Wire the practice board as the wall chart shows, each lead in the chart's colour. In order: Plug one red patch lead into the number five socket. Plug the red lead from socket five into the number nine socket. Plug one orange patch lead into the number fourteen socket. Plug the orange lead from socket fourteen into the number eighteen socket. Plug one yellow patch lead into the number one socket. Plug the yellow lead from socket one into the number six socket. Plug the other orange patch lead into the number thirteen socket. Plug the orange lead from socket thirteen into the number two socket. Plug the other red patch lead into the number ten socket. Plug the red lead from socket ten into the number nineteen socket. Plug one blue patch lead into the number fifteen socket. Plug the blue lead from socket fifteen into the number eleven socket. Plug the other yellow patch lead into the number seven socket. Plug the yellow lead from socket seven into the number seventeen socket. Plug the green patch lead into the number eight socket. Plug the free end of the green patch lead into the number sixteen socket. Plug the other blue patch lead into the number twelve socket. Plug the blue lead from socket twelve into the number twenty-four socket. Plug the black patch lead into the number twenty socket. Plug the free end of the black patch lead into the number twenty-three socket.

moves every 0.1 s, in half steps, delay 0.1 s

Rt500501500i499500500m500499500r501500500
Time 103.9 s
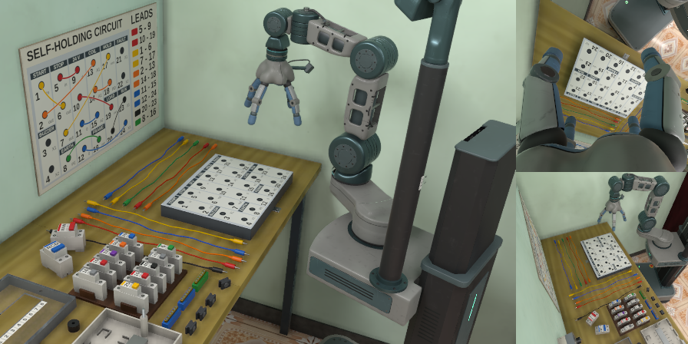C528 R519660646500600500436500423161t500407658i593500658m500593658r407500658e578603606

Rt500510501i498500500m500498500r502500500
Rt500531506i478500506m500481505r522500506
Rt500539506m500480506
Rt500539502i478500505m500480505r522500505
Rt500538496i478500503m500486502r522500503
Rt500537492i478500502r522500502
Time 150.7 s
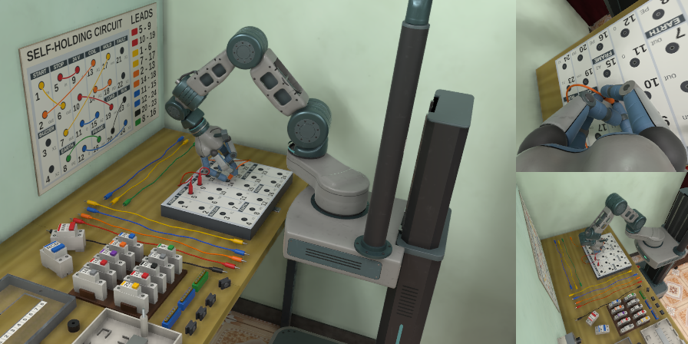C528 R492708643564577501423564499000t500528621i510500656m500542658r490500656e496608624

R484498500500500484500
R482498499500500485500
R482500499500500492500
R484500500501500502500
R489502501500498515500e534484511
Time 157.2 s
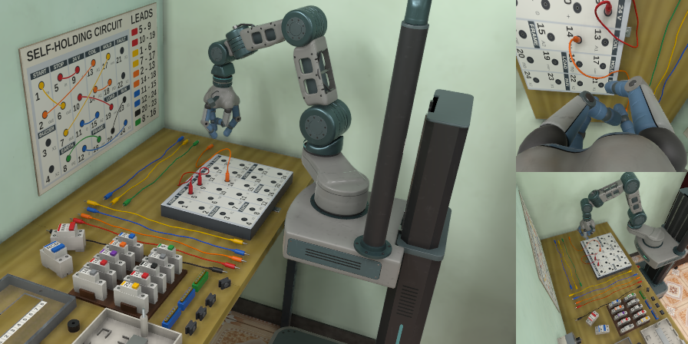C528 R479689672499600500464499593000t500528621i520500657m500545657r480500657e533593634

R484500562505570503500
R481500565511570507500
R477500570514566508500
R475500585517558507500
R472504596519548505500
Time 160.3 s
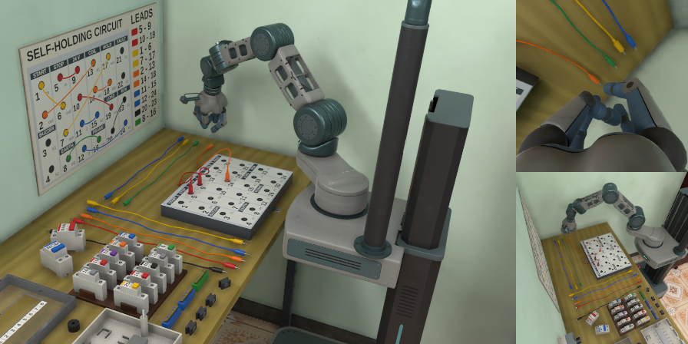C528 R468707717492596526542480588000t500528621i516500657m500545657r484500657e517611655

R499532496464506517500
R499534496468504518500
R501536496478502513500
R501536496490502508500
R499534498
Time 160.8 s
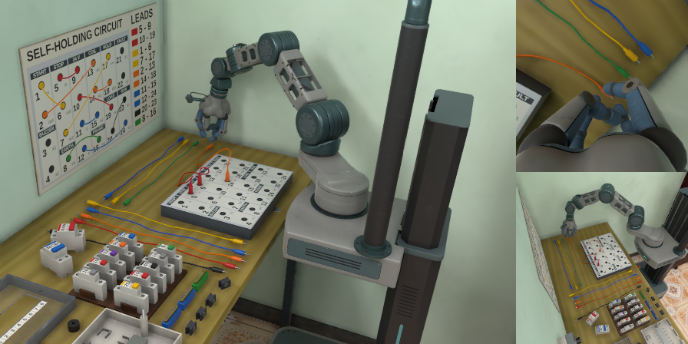C528 R468716715480598502547508588000t500528621i516500657m500545657r484500657e520619665

R500530500
R502524501
R500518500
R500512500
R500508500
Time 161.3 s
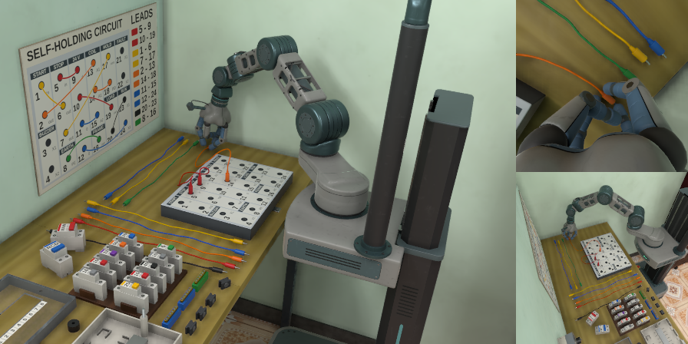C528 R467723715479598501547509588000t500528621i516500657m500545657r484500657e519622666

hold
R501502498498500499500m500500501
Rm500501501
hold
Ri489500498r511500498
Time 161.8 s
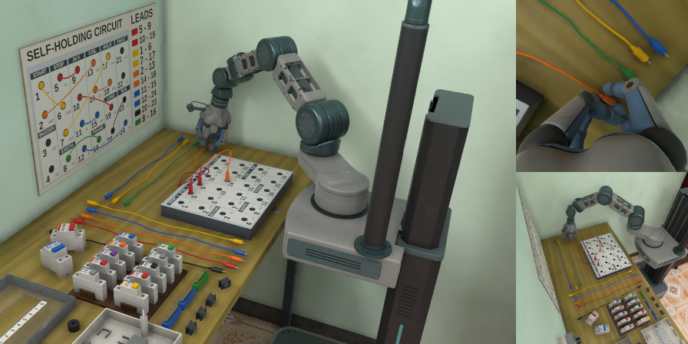C528 R468723715479598501547509588000t500528621i516500657m500545658r484500657e519622666

Ri486500494m500494500r514500495
Rm500491500r513500494
Ri486500492m500487500r514500492
Ri483500490m500486499r517500490
R499504498m500484498
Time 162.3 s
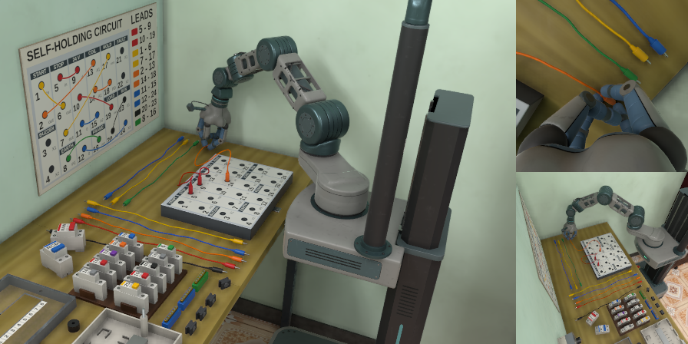C528 R468723715479598501547509588000t500528621i510500656m500543659r490500656e519622666

Ri483500490m500483495
Rm500485496
Rm500487496
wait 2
R499488496499498498500
R500466492498498493500
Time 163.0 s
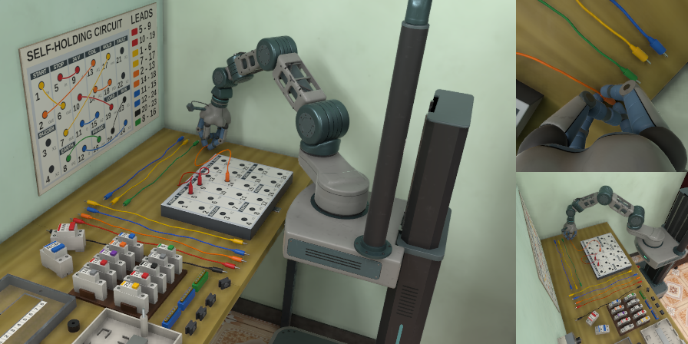C528 R468723715479598501547509588000t500528621i510500656m500543659r490500656e519622666

R502434486499500487500m500500499
R506410479498500483500m500509500
R511396466499500479500m500514501
R518396455499502479500m500515501
R525416438498508483500m500506501e516448448
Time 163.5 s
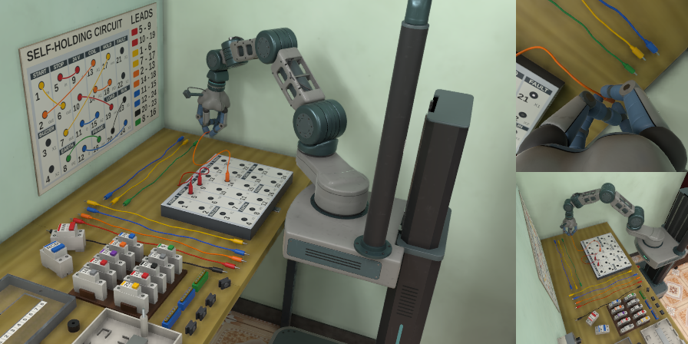C528 R470703709492600501548503588000t500528621i510500656m500544657r490500656e518610656

R532442426497518487500m500498500
R538468419498534493500
R537486417499548498500
R534496426499560498500
R529500437498568499500
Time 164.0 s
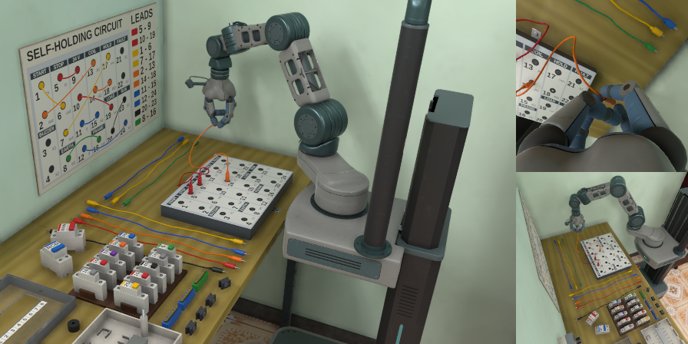C528 R479692689499600501571500571000t500528621i510500656m500545657r490500656e527597641

R525500447498572499500
R524498450498572499500
R521498452498572499500
R521500452498572499500
R521500452501570498500
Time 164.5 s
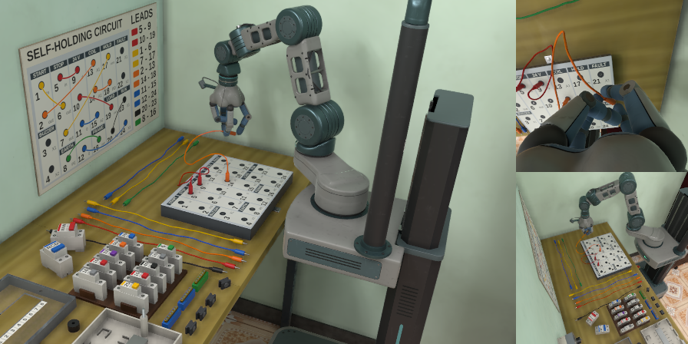C528 R485692676499600500599501512000t500528621i510500656m500544657r490500656e532591631

R523500452501570498500
R521498454498572499500e521490466
R520498456498570499500e523492467
R518500463498558499500e513494466
R512500470500544500500e488496453
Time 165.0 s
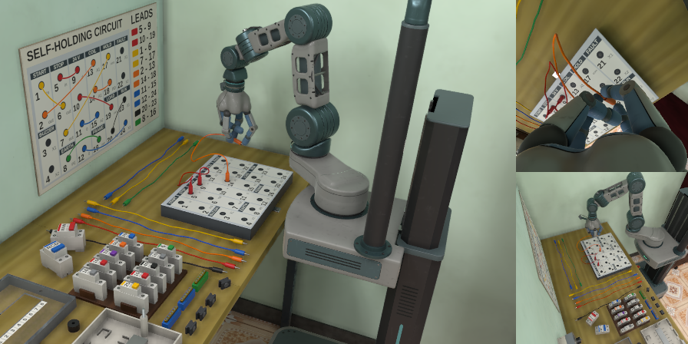C528 R491691663500600500587500451000t500528621i510500656m500544657r490500656e537589621

R509500475501536498500e465496437
R508500477501532498500e457498435
R510500480498528499500e459500444
R509498488500518500500e472500464
R503500495501508498500e488500484
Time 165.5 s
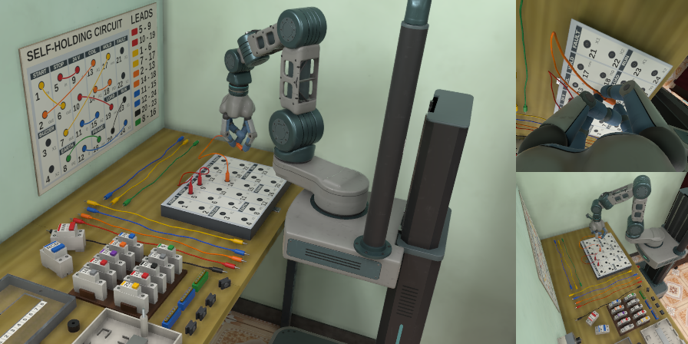C528 R493691657499600500568500427000t500528621i510500656m500544657r490500656e529588607

hold
hold
hold
hold
hold
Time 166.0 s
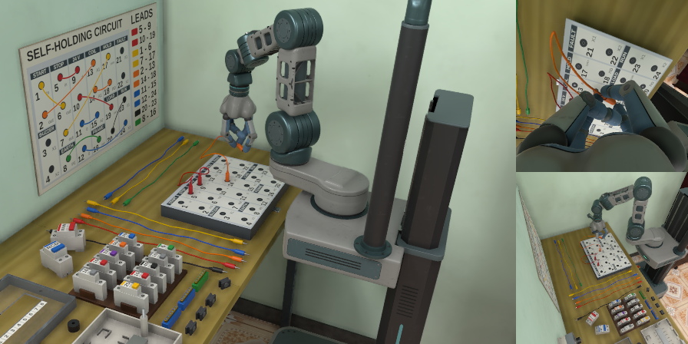C528 R493691657500600500567500426000t500528621i510500656m500544657r490500656e528588606

R499500502501500502500
R499500504513500512500e508498469
R497500505523500521500e512498441
R495498503525500523500
R495498505522500520500e509502449
